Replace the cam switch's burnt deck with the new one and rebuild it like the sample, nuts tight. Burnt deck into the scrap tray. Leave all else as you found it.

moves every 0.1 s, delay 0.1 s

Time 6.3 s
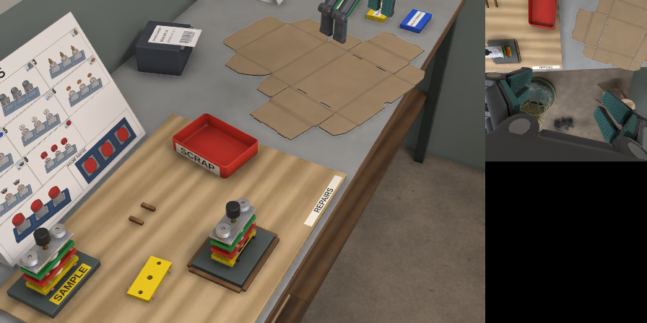C543 R547662511500600500575500566112e664613482

hold
R497500496500496500500
R492500490500491500500
R483500479500481500500
R473499468500471500460e480500504
R468500461500464500460e474502506
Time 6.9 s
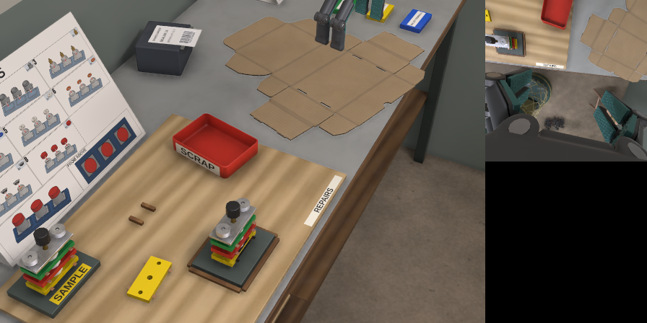C543 R542662505500600500559500581109e661613482

R466500459500461500460e471502505
R466500458500461500465e469501504
R465499458500461500500e467502503
R465500458499461500500e465503503
R465500458499460500500e464504502
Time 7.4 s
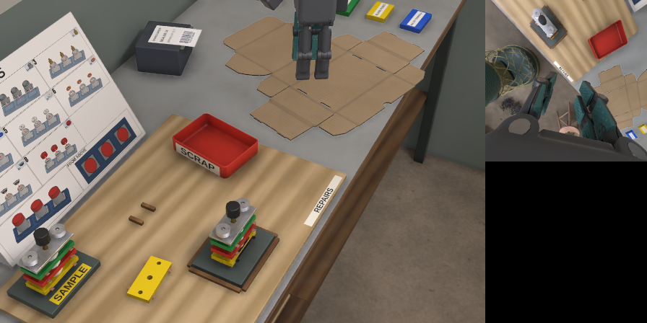C543 R523662482501600501488499599044e645613484

R466502459499461501500e463504502
R466505459500461501500e462506501
R467512461500460501500e461510502
R469520463499461500500e462514504
R473533468499471500500e466515505
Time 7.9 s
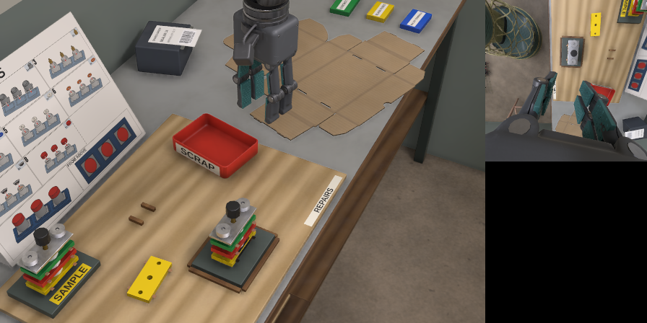C543 R504666460500600501423500563044e623616485

R478547473500487501500e472515505
R485554481e479515506
R492555491e486516508
R498545497499501500500e493515509
R500530500
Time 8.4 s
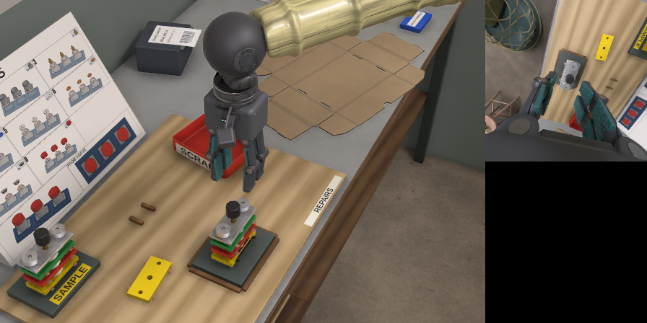C543 R495692449500600501412500547044e609624488

R500515500
hold
hold
R500501501
R498507502
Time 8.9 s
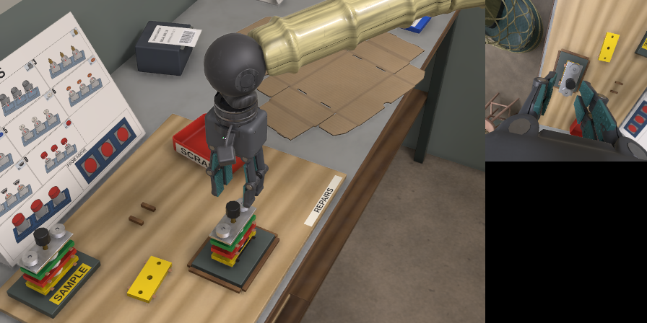C543 R495698449500600500412500548044e607627490

R497515505500501500500
R495526507e494512506
R495532507500501500500e493515508
R497527504e495511506
R499516501e497506503
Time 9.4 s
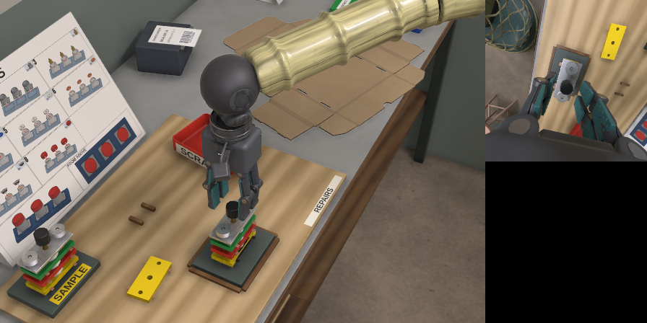C543 R493710452500600500413501549044e605632492

R500507500
hold
hold
R500500499500500500467
hold
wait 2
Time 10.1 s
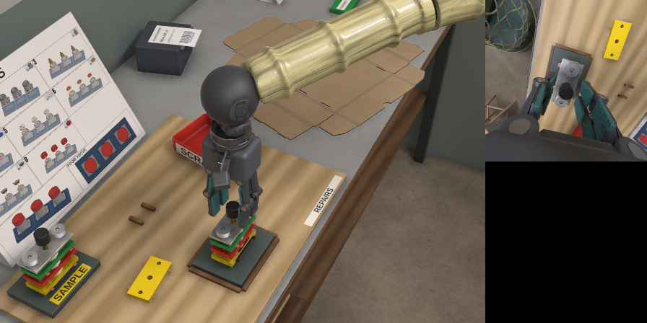C543 R493713452500600500413500549044e604633493

hold
hold
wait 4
R500497500
R499495500
R500493500
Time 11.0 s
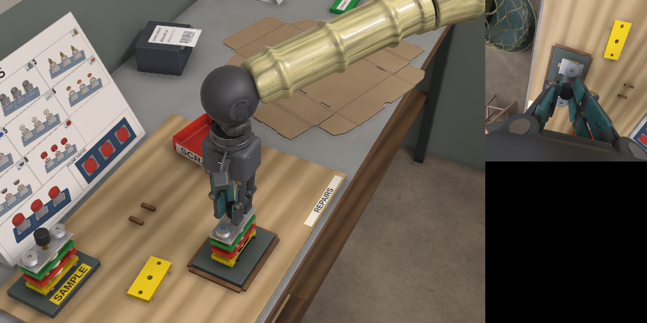C543 R493713452500600500413500549021e604633493

R500492500
R499497499
hold
R500500500
hold
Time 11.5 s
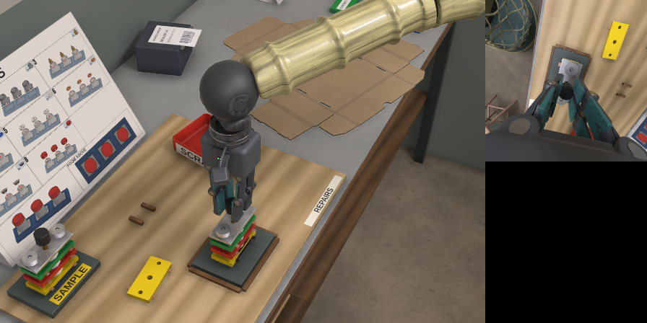C543 R493711452500600500413500549021e604632492

R500499500
R500493500
R500488502
R500490513
R499497526e508507508
R499504539e509514513
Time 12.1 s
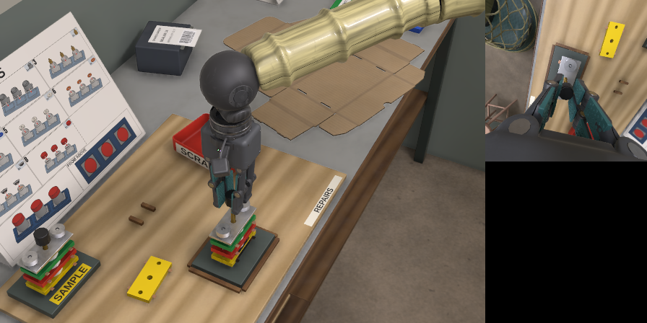C543 R493707455500600500413500549021e606631492

R499512547500500501500e509516514
R498522546e507518513
R498532540e503520512
R498541531e499522512
R499547521e497523511
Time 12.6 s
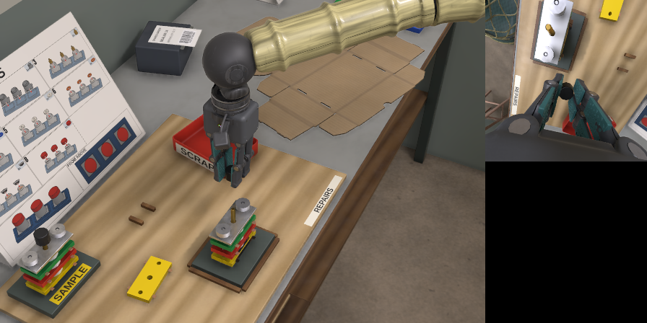C543 R492717478500600499413500549021e610641499

R500544511e496519508
R500537504e495516506
R500524501e496510504
R500514500e498506502
R500506499e499503501
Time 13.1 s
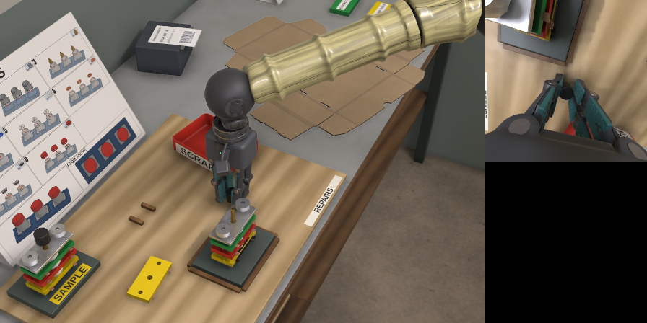C543 R492738484500600500413500549021e607650504

R500502499500500500517
hold
hold
hold
hold
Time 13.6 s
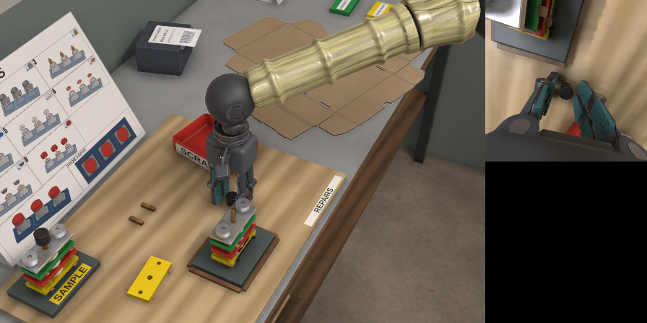C543 R492740484499600500413500549038e607651504

hold
R500493500
R500484500
R500470499e505488496
R500459498500500500497e506484494
R501452496e506480492
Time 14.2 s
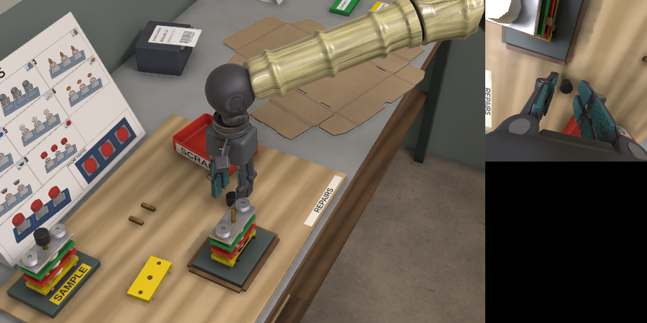C543 R492733484499600500413500549038e608648503

R502451492e506480491
R503457487500501500500e505480490
R504466481500503499500e503481490
R504475477500509499500e502482490
R504483476500515500500e502483490
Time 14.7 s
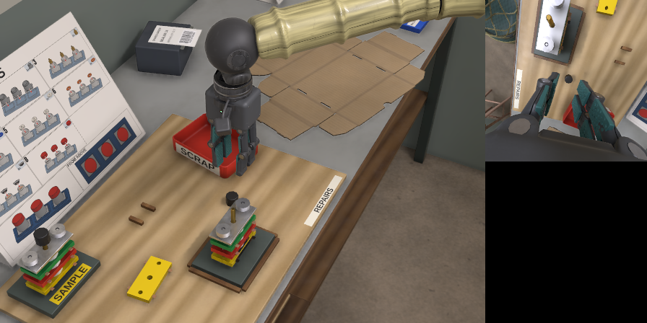C543 R494709478500600500414500551035e612637498

R505489475500517500500e501484490
R506492474500517500500e501484490
R506495474500517499500e500485490
R505499475499516499500
R503508483499511500500
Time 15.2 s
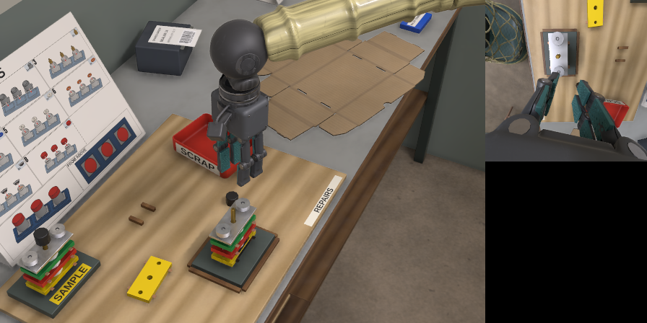C543 R496702464500600501434499575035e612628492

R502518492500505500500
R500528497
R500532499e494513507
R500525500
R500515500
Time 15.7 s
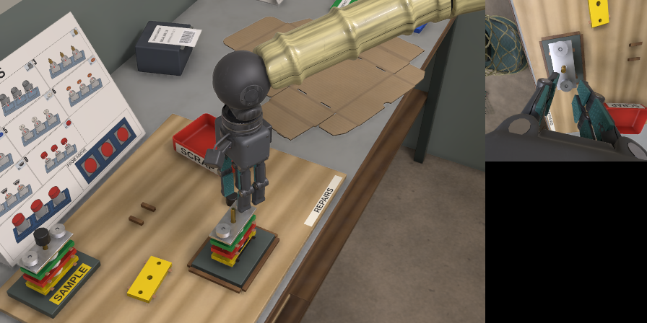C543 R497713459500600501442500582035e610629492

R500506499
R499502499
hold
R500500500500500500476
hold
